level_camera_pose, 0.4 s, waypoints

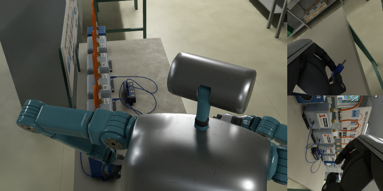R 325 944 983, -5 66 75, -95 -26 17, 13, tips 18 28 106, 17 67 107, 7 44 74. L -90 1143 857, -2 100 -5, -89 -4 -45, 1, tips 19 -36 106, 19 -57 107, 6 -46 62. Base. Camera 1204, 0 63 78, 100 1 0
R581736496495566575405474517013t500500500i500500500m500500500 L477786464498600495411496455001t500500500i500500500m500500500 B500500500

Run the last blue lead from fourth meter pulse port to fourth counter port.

R581736496495566575405474517014i500499500 L490786476496600501428498431001t501494498i502507495m500500501
